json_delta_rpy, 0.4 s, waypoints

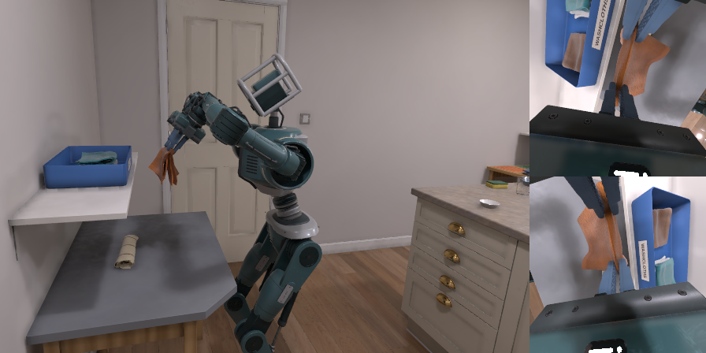R 419 -59 1200, 57 26 -78, 79 6 61, 8. L 417 31 1201, 60 -18 -78, -80 -5 -60, 9. Base. Camera 514 1330 1426, -32 -92 -24, -95 32 4

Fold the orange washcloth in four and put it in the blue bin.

{"right": {"position": {"x": 28.4, "y": -1.0, "z": 72.2}, "rotation": {"roll": 1.2, "pitch": -9.2, "yaw": -3.3}, "grip": 0.06}, "left": {"position": {"x": 33.2, "y": 0.5, "z": 70.6}, "rotation": {"roll": 1.0, "pitch": -9.0, "yaw": -2.7}, "grip": 0.06}}
